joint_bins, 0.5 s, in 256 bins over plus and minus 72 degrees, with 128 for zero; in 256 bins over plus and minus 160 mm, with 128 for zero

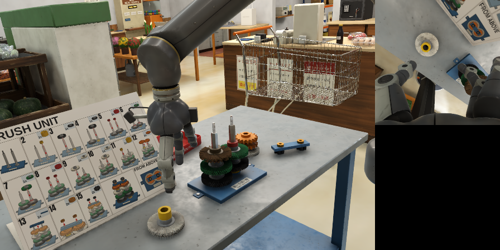R joints -63 36 -14 90 -8 65 67, 418 482 932, 0 1 -100, 79 -62 0, 102, tips 0 -64 176, 30 124 157, 0 62 178, -30 124 157. Torso joints 720. Base. Camera -225 771 1306, 83 -43 -35, -49 -87 -9

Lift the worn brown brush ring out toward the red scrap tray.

140 115 133 136 120 132 90 171 128 128 128 128 128 128 128 128 128 128 128 128 128 128 128 128
